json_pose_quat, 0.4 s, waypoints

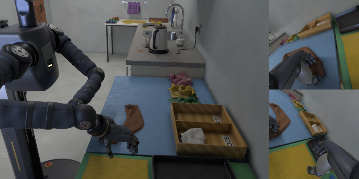R 471 -409 144, 8 4 -100, 88 47 9, 56, tips 15 11 124, 21 82 125, 4 82 125, -12 82 121, -27 85 109. L 406 -179 20, 17 -9 -98, -89 -44 -12, 42, tips 15 -18 124, 21 -75 125, 4 -75 125, -13 -76 121, -28 -78 109. Base. Camera 500 -1004 670, 2 90 -43, 100 -2 2
{"right": {"position": [0.471, -0.409, 0.144], "rotation": [0.023, 0.512, 0.858, 0.036], "gripper": 0.056, "thumb": [0.015, 0.011, 0.124], "index": [0.021, 0.082, 0.125], "middle": [0.004, 0.082, 0.125], "ring": [-0.012, 0.082, 0.121], "little": [-0.027, 0.085, 0.109]}, "left": {"position": [0.406, -0.179, 0.020], "rotation": [0.010, -0.844, 0.527, -0.097], "gripper": 0.042, "thumb": [0.015, -0.018, 0.124], "index": [0.021, -0.075, 0.125], "middle": [0.004, -0.075, 0.125], "ring": [-0.013, -0.076, 0.121], "little": [-0.028, -0.078, 0.109]}, "base": [0.000, 0.000, 0.000]}

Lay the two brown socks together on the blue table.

{"right": {"position": [0.471, -0.408, 0.144], "little": [-0.027, 0.084, 0.109]}, "left": {"position": [0.406, -0.179, 0.016], "ring": [-0.013, -0.077, 0.122], "little": [-0.027, -0.079, 0.109]}}
